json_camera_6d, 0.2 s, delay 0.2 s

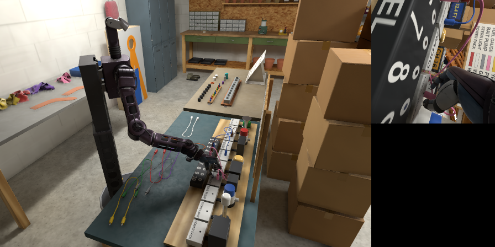R 151 253 1114, 33 85 -41, 93 -23 28, 16, tips 13 19 105, 13 59 105, 5 36 62, -8 34 55, -18 33 50. Base. Camera 838, -2 -87 -50
{"arm": {"position": [0.151, 0.253, 1.114], "rotation": [-0.142, 0.472, 0.870, 0.934, -0.226, 0.275], "gripper": 0.016, "thumb": [0.013, 0.019, 0.105], "index": [0.013, 0.059, 0.105], "middle": [0.005, 0.036, 0.062], "ring": [-0.008, 0.034, 0.055], "little": [-0.018, 0.033, 0.050]}, "base": [0.000, 0.000, 0.000]}

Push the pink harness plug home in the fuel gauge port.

{"arm": {"position": [0.149, 0.244, 1.117], "rotation": [-0.141, 0.471, 0.871, 0.935, -0.226, 0.274], "gripper": 0.016, "thumb": [0.012, 0.019, 0.105], "index": [0.013, 0.059, 0.105], "middle": [0.005, 0.036, 0.062], "ring": [-0.008, 0.034, 0.055], "little": [-0.018, 0.033, 0.050]}, "base": [0.000, 0.000, 0.000]}
